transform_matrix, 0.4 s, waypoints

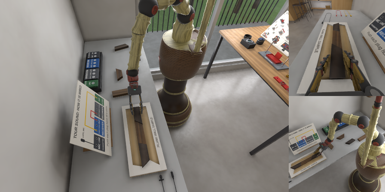R 478 522 54, 1 81 -59, 100 3 5, 47. Base. Camera 528 1132 960, -11 -63 -77, -99 16 0
matrix: -0.059 0.998 0.011 0.478 0.589 0.025 0.807 0.522 0.806 0.054 -0.590 0.054; gripper: 0.047
base: 0.000 0.000 0.000

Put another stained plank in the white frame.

matrix: -0.060 0.998 0.008 0.478 0.594 0.029 0.804 0.520 0.802 0.053 -0.595 0.047; gripper: 0.039
